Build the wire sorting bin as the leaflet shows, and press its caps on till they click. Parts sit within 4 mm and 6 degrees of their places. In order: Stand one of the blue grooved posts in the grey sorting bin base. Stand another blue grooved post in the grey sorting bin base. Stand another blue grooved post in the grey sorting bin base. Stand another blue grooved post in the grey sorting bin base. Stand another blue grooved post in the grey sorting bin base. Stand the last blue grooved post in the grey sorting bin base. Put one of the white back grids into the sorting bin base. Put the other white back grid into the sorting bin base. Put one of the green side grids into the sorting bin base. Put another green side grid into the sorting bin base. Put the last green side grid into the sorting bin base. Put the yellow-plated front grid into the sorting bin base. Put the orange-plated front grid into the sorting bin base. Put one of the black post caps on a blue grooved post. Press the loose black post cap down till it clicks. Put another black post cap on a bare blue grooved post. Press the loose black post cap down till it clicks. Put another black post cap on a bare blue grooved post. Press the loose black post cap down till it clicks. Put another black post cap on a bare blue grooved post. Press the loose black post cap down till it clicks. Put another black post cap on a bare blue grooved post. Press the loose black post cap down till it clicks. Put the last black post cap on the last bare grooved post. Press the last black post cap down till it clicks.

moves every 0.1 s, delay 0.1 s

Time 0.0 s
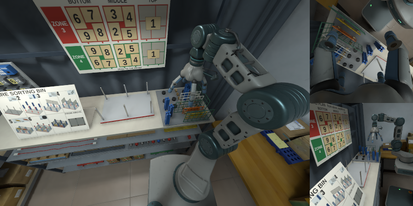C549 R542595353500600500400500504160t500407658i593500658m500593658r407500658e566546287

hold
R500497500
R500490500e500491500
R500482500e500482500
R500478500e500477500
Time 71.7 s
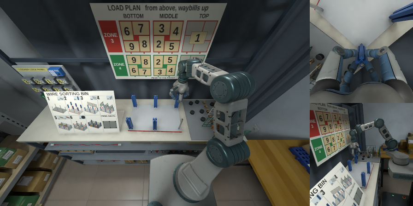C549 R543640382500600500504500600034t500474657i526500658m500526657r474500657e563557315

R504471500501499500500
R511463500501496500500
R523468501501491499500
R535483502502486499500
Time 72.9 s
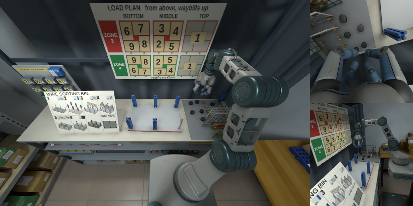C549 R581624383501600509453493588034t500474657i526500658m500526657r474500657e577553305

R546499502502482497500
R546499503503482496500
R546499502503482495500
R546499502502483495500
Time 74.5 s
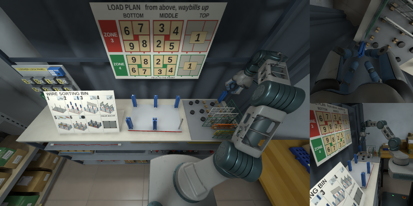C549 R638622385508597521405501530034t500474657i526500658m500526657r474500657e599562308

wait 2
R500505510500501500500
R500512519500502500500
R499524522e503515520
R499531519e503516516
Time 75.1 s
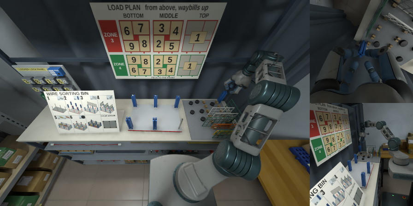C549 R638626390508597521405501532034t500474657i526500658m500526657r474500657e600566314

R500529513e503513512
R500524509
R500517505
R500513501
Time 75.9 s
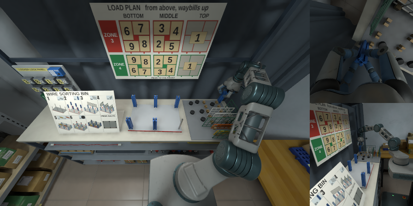C549 R638642396508597521405501532032t500475657i526500658m500526657r475500657e601571318

Rt500505500i495500500m500494500r505500500
R500500500t500501500i499500500m500494500r501500500
Rt500499500m500498500
Rt500505497i491500496m500493496r508500496
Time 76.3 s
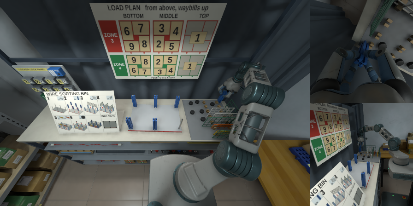C549 R638643396508597521405501531023t500479658i522500658m500521658r478500658e601571318

R500499500t500511495i484500492m500487492r516500492
R500489499t500515493i479500489m500481489r521500489
R500477497t500513494r519500490
R499465491
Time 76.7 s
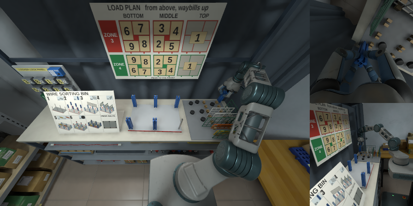C549 R638641396508597521405501531020t500480657i520500657m500519657r480500657e601571317

R495458486
R482463479500498500500
R468473473499497500500
R459482471499497500500
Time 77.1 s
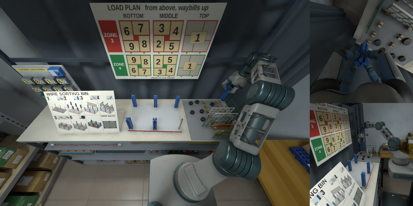C549 R635626390508597522405501530020t500481657i520500657m500519657r480500657e598564311

R455486471499496500500
R454489471499496500500e481483463
R454489471499496501500e483486464
R454489471500496501500
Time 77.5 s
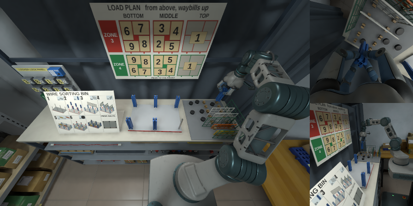C549 R617619378508597522403502525020t500481657i520500657m500519657r480500657e589554296

R454490472499496501500
R454489472499497501500
R454489472499497501500
R454489472499496500500
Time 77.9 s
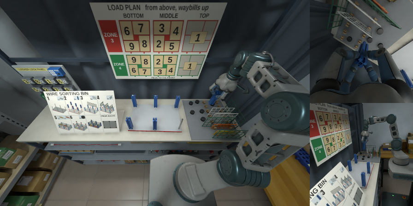C549 R598615366506597522402501520020t500481657i520500657m500519657r480500657e582548281

R454489472499496500500
R454489472499496501500
R454489472500496501500
R454489472500496500500
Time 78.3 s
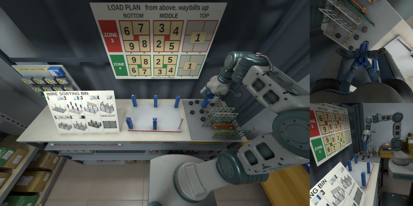C549 R578610355505597522401501515020t500481657i520500657m500519657r480500657e579546268

R454489472499496500500
R454489472499496500500
R454490472499496500500e507500504
R455490472499496501500
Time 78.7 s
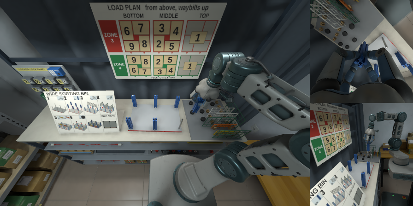C549 R557605341504597523400502509020t500481657i520500657m500519657r480500657e583547263

R458491474499497501500i480499490r518499491
R469499482499498500500
R480507490i480499490r518499491
R491507495499499500500i480499490r518499491
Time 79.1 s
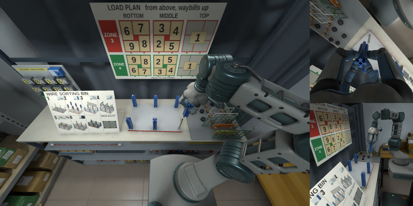C549 R543603333503597523400501505020t500481657i520500657m500519657r480500657e583547267

Ri480499489r518499491
Ri480499489r518499491
Ri480499489r518499491
Ri480499489r518499491
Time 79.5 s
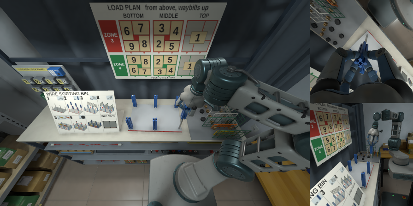C549 R540605331502597522400501505020t500481657i520500657m500519657r480500657e583547267

Ri480499489r518499491
Ri480498489r518498491
Ri480498489r518498491
Ri480498489r518498491
Ri480498489r518498491
Ri480498489r518498491
Ri480498489r518498491
Ri480498489r518498491
R500502500499500500500i480498489r518498491
R501505500497500500500i480498489r518498491
R501506500i480498489r518498491
R500505500i480498489r518498491
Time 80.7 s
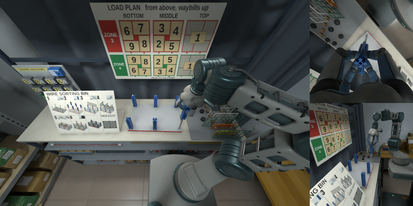C549 R540606331502598520400501505020t500481657i520500657m500519657r480500657e583547267

R500506500i480498489r518498491
R500509500i480498489r518498491
R500514500i480498489r518498491
R500516500i480498489r518498491
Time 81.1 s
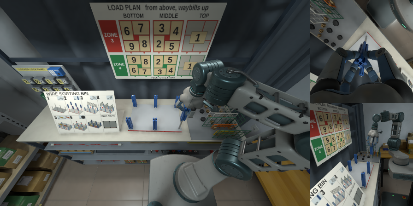C549 R540610331502598520400502504020t500481657i520500657m500519657r480500657e585547266

R500510500i480498489r518498491
R500503500i480498489r518498491
Ri480498489r518498491
Ri480498489r518498491
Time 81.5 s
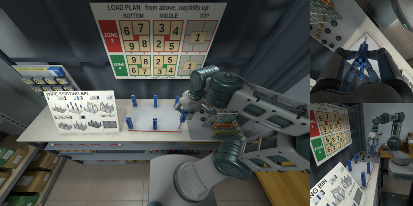C549 R540613331502598520400502504020t500481657i520500657m500519657r480500657e585547266

R500501500i480498489r518498491
R500510501i480498489r518498491
R500522501i480498489r518498491
R500535501i480498489r518498491
R500543501i480498489r518498491
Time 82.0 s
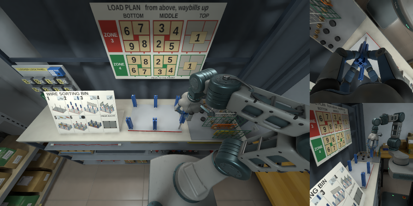C549 R540620332503598520400502505020t500481657i520500657m500519657r480500657e584547266

R500544500i480497489r518497491
R500540500i480497489r518497491
R500530500i480497489r518497491
R500519500i480497489r518497491
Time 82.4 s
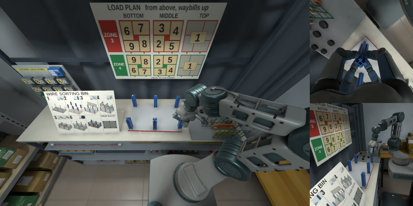C549 R540638332503598519400502505020t500481657i520500657m500519657r480500657e581547268

R500509500i480497489r518497491
Ri480497489r518497491
Ri480497489r518497491
Ri480497489r518497491
Ri480497489r518497491
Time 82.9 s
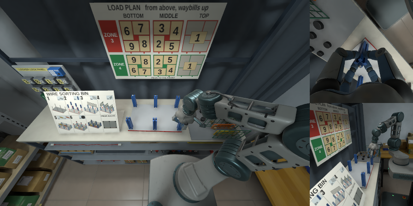C549 R540641332502598520400501505020t500480657i520500657m500519657r480500657e580546269

Ri480497489r518497491
Ri480497489r518497491
Ri480497489r518497491
Rt500509496i485498493m500487494r514498494
Rt500503499i495499498m500495498r505499498
Rt500499500i501500500m500501500r499500500
Rt500497500i503500500m500503500r497500500
Rt500495500i505500500m500505500r495500500
Rt500494500i506500500m500506500r494500500
Rr496500500
Rt500498500
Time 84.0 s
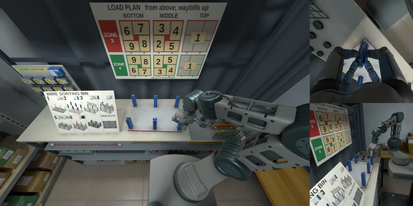C549 R540641332502598520400501505030t500475657i525500657m500524657r475500657e580546269

R500497500i501500500
R500487500
R502476500t500504500i495500500m500496500r504500500
R510466503499502500500
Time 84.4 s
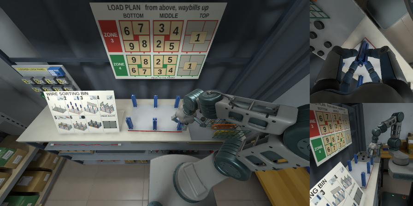C549 R540639332502598520400501505035t500473657i527500658m500527657r473500657e581547268

R520463508498506500500t500504500i495500500m500496500r504500500
R535474513497510501500i499500500r501500500
R548488517497513501500t500503499i494500498m500495498r505500498
R554495518497515501500t500502500i498500500m500497500r502500500
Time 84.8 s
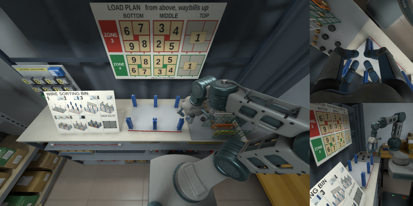C549 R551625335503599516401500515026t500478657i522500658m500523657r477500657e582547262

R554497519496516501500t500504498i493500497m500494497r506500497
R554497519496516501500t500508497i487500494m500488495r512500495
R554497519497515501500t500501500i498500499m500499500r501500500
R554496519497515501500t500503499i495500498m500495498r505500498
